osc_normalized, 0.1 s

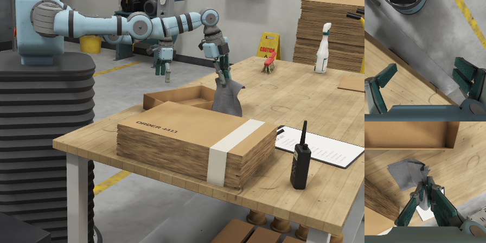R 645 -283 163, 33 -4 -94, 88 39 29, 7. L 552 212 36, 0 0 -100, 0 100 0, 120. Camera -12 -1875 588, 29 90 -33, 96 -28 6

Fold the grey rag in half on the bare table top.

[-0.050, -0.024, 0.061, -0.037, 0.050, 0.007, 0.93, 0.000, 0.000, 0.000, 0.000, 0.000, 0.000, -1.00]
